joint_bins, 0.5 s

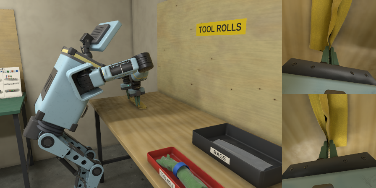R joints 140 21 -118 111 95 -62 1, 464 -65 33, 9 3 -100, 99 -9 9, 6. L joints 111 41 -84 112 79 -88 -25, 489 159 32, 8 -4 -100, -99 10 -9, 4. Torso joints 347. Base. Camera -194 -1521 501, 41 88 -24, 90 -43 -2

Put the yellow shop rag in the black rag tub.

148 147 132 131 131 122 107 10 143 114 139 121 130 121 136 0 129 128 128 128
